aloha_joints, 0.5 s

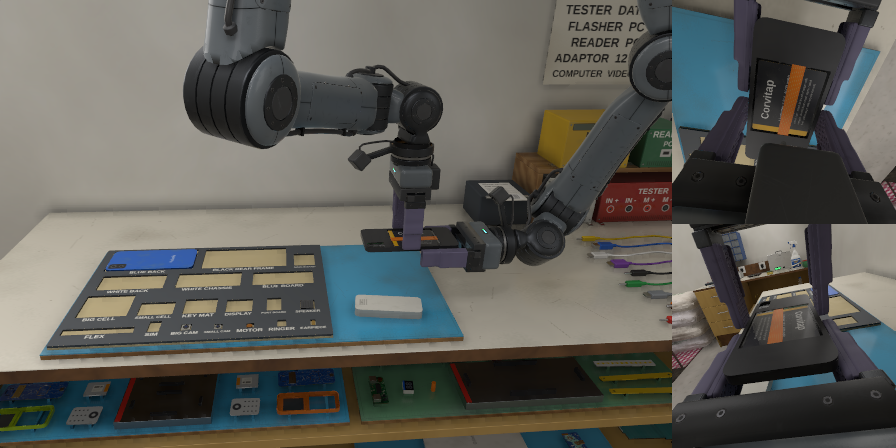R joints -12 17 -35 48 -56 52 139, 154 -36 100, 37 93 1, 93 -37 0, 77. L joints -4 14 -57 99 -45 -84 -9, 165 -9 129, -1 0 -100, -93 37 1, 73. Torso joints 693. Base. Camera -499 472 499, 81 -42 -40, -46 -89 1
[-0.072, 0.243, -0.994, 1.733, -0.785, -1.459, -0.157, 0.78, -0.212, 0.301, -0.608, 0.837, -0.969, 0.911, 2.428, 0.82, 0.693, 0.000, 0.000, 0.000]

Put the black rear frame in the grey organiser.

[-0.100, 0.232, -0.959, 1.759, -0.805, -1.491, -0.171, 0.72, -0.213, 0.300, -0.606, 0.838, -0.969, 0.910, 2.428, 0.67, 0.693, 0.000, 0.000, 0.000]
